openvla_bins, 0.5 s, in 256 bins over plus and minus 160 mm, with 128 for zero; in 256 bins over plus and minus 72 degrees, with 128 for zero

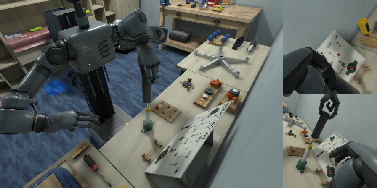R -230 123 587, 36 47 80, 91 -36 -20, 96, tips 17 -13 122, 29 106 123, 6 107 125, -18 107 121. L 23 -69 617, 4 72 69, -48 -59 65, 35, tips 17 -20 124, 26 -71 125, 6 -71 125, -14 -42 57. Base. Camera 1525, -4 -73 -69

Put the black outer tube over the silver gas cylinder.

128 128 128 128 128 128 255 128 128 128 128 128 128 128 128 128 128 128 128 129 162 161 128 128 128 53 128 128 128 128 128 128 128 128 128 128 128 128 128 128 128
